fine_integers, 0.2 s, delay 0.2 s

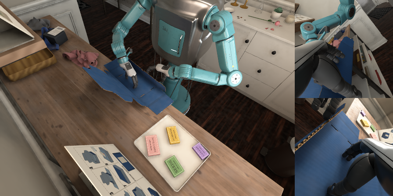R 467 -21 817, 7 0 -100, 14 99 1, 80, tips 15 -1 124, 21 94 125, 4 94 125. L 339 75 849, 9 -39 -92, -20 90 -40, 91, tips 15 6 124, 21 -99 126, -3 -101 127. Base. Camera 910 531 1575, -45 -41 -80, -70 71 3
46715,-2120,81661,2152,30644,87,7959,1511,-69,12402,2143,9372,12533,417,9409,12532,33860,7501,84913,-3280,30114,-6227,9094,1490,562,12447,2113,-9935,12581,-307,-10129,12680,0,0,0

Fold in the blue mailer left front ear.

46553,-2219,80556,2196,30692,51,6476,1869,685,12478,2243,9272,12533,332,9501,12535,30856,15989,84193,-3058,30288,-5921,9600,1480,1024,12349,2116,-10424,12477,301,-10522,12504,-12,4,1
